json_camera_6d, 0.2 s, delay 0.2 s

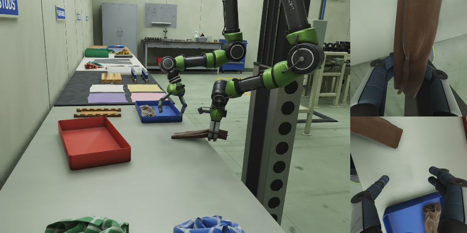R -20 -21 1500, -22 97 -9, -95 -23 -19, 84, tips 0 -51 146, 12 50 147, -12 50 147. L 167 91 1377, -13 95 30, 15 -28 95, 6, tips 0 12 146, 12 -11 147, -12 -10 147. Base. Camera 1316, 4 -96 -29
{"right": {"position": [-0.020, -0.021, 1.500], "rotation": [0.209, -0.048, -0.977, -0.953, -0.233, -0.192], "gripper": 0.084, "thumb": [0.000, -0.051, 0.146], "index": [0.012, 0.050, 0.147], "middle": [-0.012, 0.050, 0.147]}, "left": {"position": [0.167, 0.091, 1.377], "rotation": [-0.979, -0.172, 0.107, 0.152, -0.277, 0.949], "gripper": 0.006, "thumb": [0.000, 0.012, 0.146], "index": [0.012, -0.011, 0.147], "middle": [-0.012, -0.010, 0.147]}, "base": [0.000, 0.000, 0.000]}

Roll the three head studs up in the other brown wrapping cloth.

{"right": {"position": [-0.020, -0.021, 1.500], "rotation": [0.210, -0.049, -0.976, -0.953, -0.234, -0.193], "gripper": 0.085, "thumb": [0.000, -0.051, 0.146], "index": [0.012, 0.050, 0.147], "middle": [-0.012, 0.050, 0.147]}, "left": {"position": [0.158, 0.098, 1.344], "rotation": [-0.911, -0.292, 0.292, 0.366, -0.242, 0.899], "gripper": 0.002, "thumb": [0.000, 0.010, 0.145], "index": [0.012, -0.009, 0.146], "middle": [-0.012, -0.010, 0.146]}, "base": [0.000, 0.000, 0.000]}
